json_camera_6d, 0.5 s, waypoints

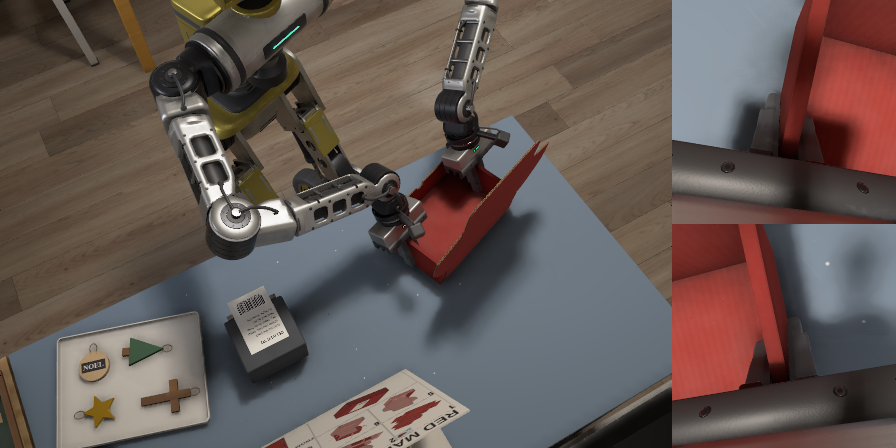R 156 67 1335, 37 68 63, -67 66 -33, 9. L 309 -87 1411, 38 68 63, -66 67 -33, 9. Base. Camera 1235, -4 -47 -88
{"right": {"position": [0.156, 0.067, 1.335], "rotation": [0.641, 0.303, -0.705, -0.673, 0.663, -0.327], "gripper": 0.009}, "left": {"position": [0.309, -0.087, 1.411], "rotation": [0.645, 0.296, -0.705, -0.664, 0.673, -0.325], "gripper": 0.009}, "base": [0.000, 0.000, 0.000]}

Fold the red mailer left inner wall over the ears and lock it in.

{"right": {"position": [0.157, 0.072, 1.345], "rotation": [0.637, 0.295, -0.713, -0.675, 0.661, -0.329], "gripper": 0.005}, "left": {"position": [0.317, -0.079, 1.432], "rotation": [0.648, 0.291, -0.704, -0.635, 0.717, -0.287], "gripper": 0.024}, "base": [0.000, 0.000, 0.000]}
